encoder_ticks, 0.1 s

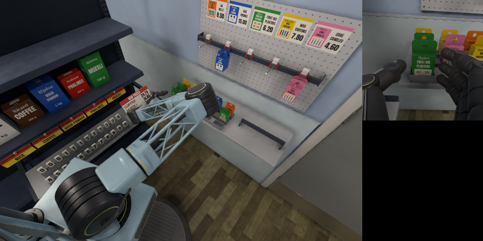R joints 25 87 55 117 8 -108 38, 791 101 53, 92 -38 -14, -38 -92 0, 63, tips 0 -44 176, 30 42 178, 0 42 178, -30 42 178. Torso joints 551. Base. Camera 43 -285 835, 57 24 -78, 35 -94 -4
2335,3041,2676,3374,2134,820,2476,63,0,-44,176,30,42,178,0,42,178,-30,42,178,551,0,0,2048

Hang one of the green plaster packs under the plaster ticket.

2342,3038,2669,3357,2127,849,2477,64,0,-45,176,30,42,178,0,43,179,-30,42,178,551,0,0,2048
